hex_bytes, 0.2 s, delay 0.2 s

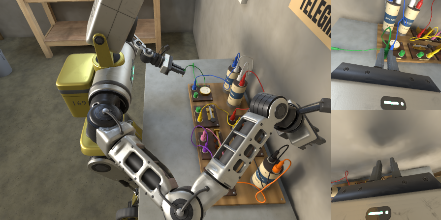R 393 472 318, 82 58 3, 3 0 -100, 24. L 82 719 907, 90 42 -11, -12 1 -99, 10. Base. Camera 845, -1 75 66, 100 2 0

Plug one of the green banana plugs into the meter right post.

800800800800800800C8F8408888657DE8837FAFF6800800800
